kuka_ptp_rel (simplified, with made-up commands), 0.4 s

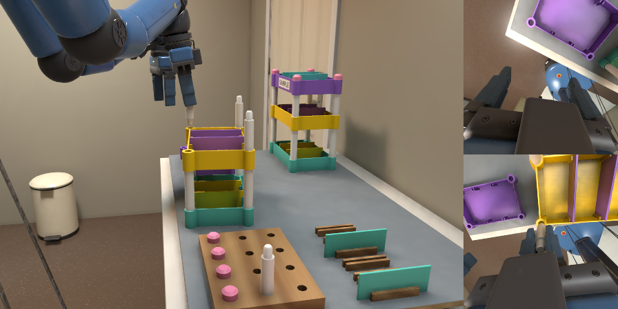R joints -49 35 74 -9 -105 63, 479 188 246, 16 -5 -99, -29 -96 0, 18. L joints 26 18 97 0 -115 -26, 488 412 217, 0 0 -100, 0 -100 0, 94. Torso joints 831. Base. Camera 138 -688 394, 44 85 -29, 89 -46 0

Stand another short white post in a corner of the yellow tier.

R: PTP_REL {A1 0.08, A2 0.05, A3 -1.35, A4 0.07, A5 1.30, A6 0.14}
R: GRIP(0.0)
